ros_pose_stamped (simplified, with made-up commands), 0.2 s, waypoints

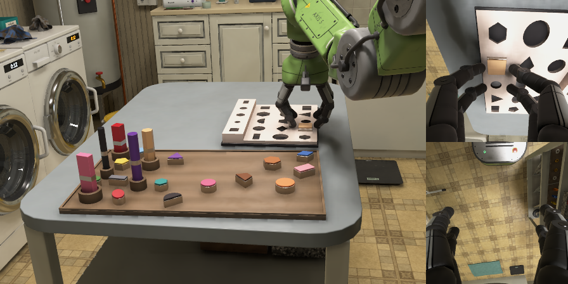R 388 -28 127, 0 0 -100, 0 100 0, 126, tips 18 -74 147, 18 74 147, -18 74 147, -18 -74 147. L 519 421 34, 22 3 -97, -16 99 0, 35, tips 18 25 147, 18 -26 147, -18 -24 147, -18 24 147. Base. Camera -523 235 401, 87 33 -37, 34 -94 -5
right_pose: {position: {x: 0.3877, y: -0.0283, z: 0.1271}, orientation: {x: 0.000, y: -1.000, z: 0.000, w: 0.001}}
right_gripper: {position: 0.1261}
right_thumb: {thumb_x: 0.0184, thumb_y: -0.0738, thumb_z: 0.1467}
right_index: {index_x: 0.0184, index_y: 0.0736, index_z: 0.1467}
right_middle: {middle_x: -0.0184, middle_y: 0.0736, middle_z: 0.1467}
right_ring: {ring_x: -0.0184, ring_y: -0.0736, ring_z: 0.1467}
left_pose: {position: {x: 0.5189, y: 0.4208, z: 0.0342}, orientation: {x: -0.080, y: 0.990, z: 0.008, w: 0.113}}
left_gripper: {position: 0.0348}
left_thumb: {thumb_x: 0.0181, thumb_y: 0.0251, thumb_z: 0.1469}
left_index: {index_x: 0.0184, index_y: -0.0257, index_z: 0.1471}
left_middle: {middle_x: -0.0184, middle_y: -0.0241, middle_z: 0.1465}
left_ring: {ring_x: -0.0184, ring_y: 0.0243, ring_z: 0.1467}
base: {forward: 0.0000, left: 0.0000, turn_left: 0.000}

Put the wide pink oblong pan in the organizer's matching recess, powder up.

right_pose: {position: {x: 0.3878, y: -0.0281, z: 0.1271}, orientation: {x: 0.000, y: -1.000, z: 0.000, w: 0.001}}
left_pose: {position: {x: 0.5188, y: 0.4204, z: 0.0367}, orientation: {x: -0.080, y: 0.990, z: 0.008, w: 0.113}}
left_gripper: {position: 0.0343}
left_thumb: {thumb_x: 0.0182, thumb_y: 0.0249, thumb_z: 0.1469}
left_index: {index_x: 0.0184, index_y: -0.0247, index_z: 0.1471}
left_middle: {middle_x: -0.0184, middle_y: -0.0251, middle_z: 0.1465}
left_ring: {ring_x: -0.0184, ring_y: 0.0241, ring_z: 0.1467}
base: {forward: 0.0000, left: 0.0001, turn_left: 0.000}
